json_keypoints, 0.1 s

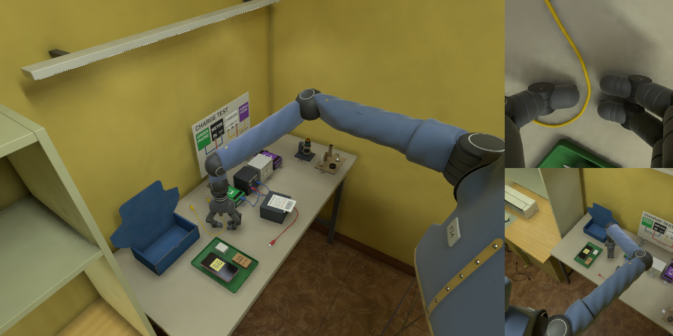R 861 -355 3, 0 0 -100, -99 -17 0, 19, tips 0 -21 158, 15 20 160, -15 20 160. Base. Camera 502 498 1047, 19 -76 -62, -98 -21 -4
{"arm": {"points": [860.5, -354.4, 122.6, 879.8, -351.3, 2.6, 841.9, -357.9, 2.6], "thumb": [0.0, -20.9, 158.5], "index": [15.2, 19.9, 160.4], "middle": [-15.2, 20.3, 160.2]}, "base": [0.0, 0.0, 0.000]}

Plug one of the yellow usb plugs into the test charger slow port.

{"arm": {"points": [860.5, -354.0, 122.6, 876.1, -351.5, 2.7, 845.7, -356.9, 2.6], "thumb": [0.0, -16.9, 158.5], "index": [15.2, 14.9, 160.4], "middle": [-15.2, 15.3, 160.2]}}
